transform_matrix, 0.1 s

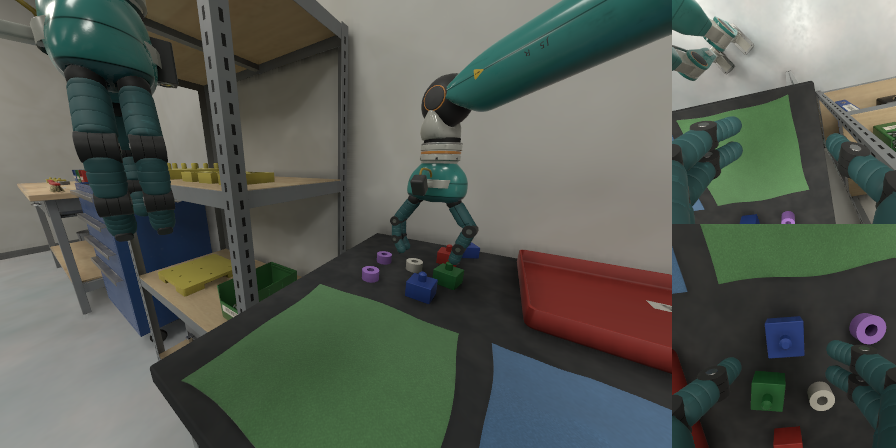R 584 -120 91, 0 2 -100, 55 83 1, 70, tips 0 -44 145, 12 43 147, -12 43 147. L 378 194 200, 0 -1 -100, 71 71 -1, 69, tips 0 44 145, 12 -42 146, -12 -42 146. Base. Head 5 15. Camera 201 8 236, 96 8 -26, 9 -100 0
right matrix: -0.832 0.555 -0.002 0.584 0.555 0.832 0.019 -0.120 0.012 0.015 -1.000 0.091; gripper: 0.070; thumb: 0.000 -0.044 0.145; index: 0.012 0.043 0.147; middle: -0.012 0.043 0.147
left matrix: -0.709 0.705 -0.004 0.378 0.705 0.709 -0.008 0.194 -0.003 -0.009 -1.000 0.200; gripper: 0.069; thumb: 0.000 0.044 0.145; index: 0.012 -0.042 0.146; middle: -0.012 -0.042 0.146
base: 0.000 0.000 0.000
head: 0.088 0.262

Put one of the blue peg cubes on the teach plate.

right matrix: -0.837 0.547 0.007 0.584 0.547 0.837 0.020 -0.119 0.005 0.020 -1.000 0.072; thumb: 0.000 -0.045 0.146
left matrix: -0.709 0.706 -0.004 0.378 0.706 0.709 -0.008 0.194 -0.003 -0.009 -1.000 0.200; gripper: 0.070; thumb: 0.000 0.044 0.146; index: 0.012 -0.043 0.146; middle: -0.012 -0.043 0.146
